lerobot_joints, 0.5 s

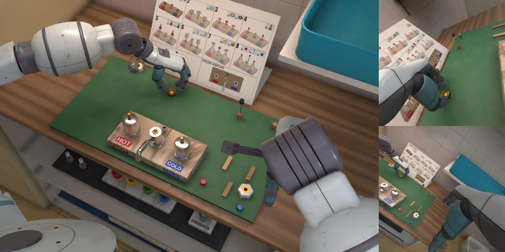R joints 145 47 -70 119 90 -88 48, 627 -80 364, 0 0 -100, 90 44 0, 119, tips 21 -14 152, 30 130 154, 6 130 155. L joints 123 75 -87 98 93 -52 -6, 771 457 49, 1 0 -100, -89 46 -1, 28, tips 22 -35 152, 33 -83 154, 9 -84 154. Torso joints 276. Base. Camera 237 -276 1043, 38 46 -80, 76 -65 -1
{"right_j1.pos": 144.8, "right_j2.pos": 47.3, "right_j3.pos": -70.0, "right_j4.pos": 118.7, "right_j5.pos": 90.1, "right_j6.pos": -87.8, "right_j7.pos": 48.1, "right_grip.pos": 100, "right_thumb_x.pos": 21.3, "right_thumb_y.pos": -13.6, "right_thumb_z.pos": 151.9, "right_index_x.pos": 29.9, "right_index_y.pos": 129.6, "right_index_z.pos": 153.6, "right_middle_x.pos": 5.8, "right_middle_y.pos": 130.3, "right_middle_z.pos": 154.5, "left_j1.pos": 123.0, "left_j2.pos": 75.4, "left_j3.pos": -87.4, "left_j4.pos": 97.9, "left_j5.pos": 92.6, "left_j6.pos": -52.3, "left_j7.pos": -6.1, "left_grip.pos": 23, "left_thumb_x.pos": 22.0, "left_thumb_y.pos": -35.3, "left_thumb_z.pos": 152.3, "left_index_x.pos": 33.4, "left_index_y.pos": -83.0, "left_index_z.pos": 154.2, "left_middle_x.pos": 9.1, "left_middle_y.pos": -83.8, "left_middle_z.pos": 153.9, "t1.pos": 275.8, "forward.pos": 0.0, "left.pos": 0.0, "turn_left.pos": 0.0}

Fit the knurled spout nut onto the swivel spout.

{"right_j1.pos": 144.8, "right_j2.pos": 47.3, "right_j3.pos": -70.0, "right_j4.pos": 118.7, "right_j5.pos": 90.1, "right_j6.pos": -87.8, "right_j7.pos": 48.1, "right_grip.pos": 100, "right_thumb_x.pos": 21.2, "right_thumb_y.pos": -13.5, "right_thumb_z.pos": 151.9, "right_index_x.pos": 30.0, "right_index_y.pos": 129.5, "right_index_z.pos": 153.6, "right_middle_x.pos": 5.7, "right_middle_y.pos": 130.2, "right_middle_z.pos": 154.5, "left_j1.pos": 121.2, "left_j2.pos": 75.3, "left_j3.pos": -87.6, "left_j4.pos": 97.8, "left_j5.pos": 92.0, "left_j6.pos": -50.4, "left_j7.pos": -6.2, "left_grip.pos": 30, "left_thumb_x.pos": 21.0, "left_thumb_y.pos": -29.8, "left_thumb_z.pos": 152.5, "left_index_x.pos": 33.5, "left_index_y.pos": -85.7, "left_index_z.pos": 154.3, "left_middle_x.pos": 9.1, "left_middle_y.pos": -85.4, "left_middle_z.pos": 155.0, "t1.pos": 275.8, "forward.pos": 0.2, "left.pos": 0.0, "turn_left.pos": 0.0}
